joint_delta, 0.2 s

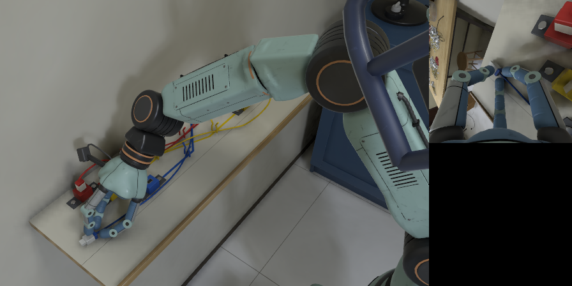R joints -13 19 96 51 46 80, 517 268 15, 15 65 -75, -15 -73 -66, 16, tips 0 -21 147, 13 5 146, -12 5 145. Torso joints 112. Base. Camera 65 558 728, 39 -60 -70, -84 -55 0

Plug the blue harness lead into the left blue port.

R499502501502498498484i486495492m514494491 B500500500
